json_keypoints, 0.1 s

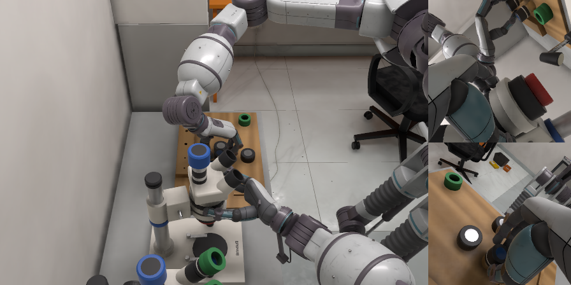R 594 -77 913, 0 0 -100, -97 -25 0, 36, tips 22 29 153, 33 86 154, 9 86 154. L 621 214 1066, 99 -4 10, 4 100 0, 81, tips 21 -7 153, 34 -109 155, 9 -109 154. Base. Camera 618 868 1893, 0 -71 -70, -100 1 0
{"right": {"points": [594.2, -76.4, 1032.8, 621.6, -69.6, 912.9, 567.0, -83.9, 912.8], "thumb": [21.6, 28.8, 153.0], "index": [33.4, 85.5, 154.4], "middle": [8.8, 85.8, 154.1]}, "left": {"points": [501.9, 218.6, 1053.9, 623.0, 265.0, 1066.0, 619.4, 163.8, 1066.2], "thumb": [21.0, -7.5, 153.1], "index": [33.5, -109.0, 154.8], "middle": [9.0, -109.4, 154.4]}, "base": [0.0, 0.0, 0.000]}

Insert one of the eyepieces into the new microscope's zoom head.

{"right": {"points": [594.2, -76.4, 1032.8, 618.4, -70.5, 912.9, 570.3, -83.1, 912.8], "thumb": [21.6, 32.8, 153.0], "index": [33.4, 81.5, 154.4], "middle": [8.8, 81.8, 154.1]}, "left": {"points": [502.0, 218.6, 1054.0, 622.8, 257.8, 1066.1, 619.8, 171.1, 1066.3], "thumb": [22.7, -35.3, 151.1], "index": [33.1, -96.4, 154.7], "middle": [8.6, -96.3, 152.8]}, "base": [0.0, 0.1, 0.000]}
